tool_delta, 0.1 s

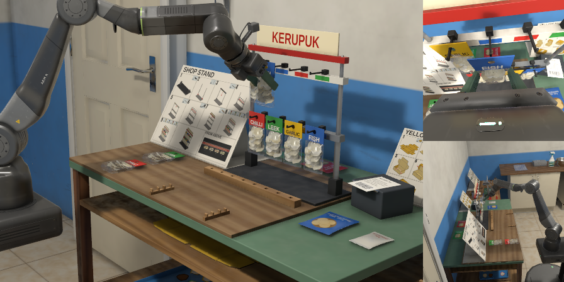R 149 313 1800, 59 65 48, 63 0 -78, 63. Base. Camera 617, 0 26 97, 100 -1 0

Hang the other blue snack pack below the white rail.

R505500508500499500495 B500500500
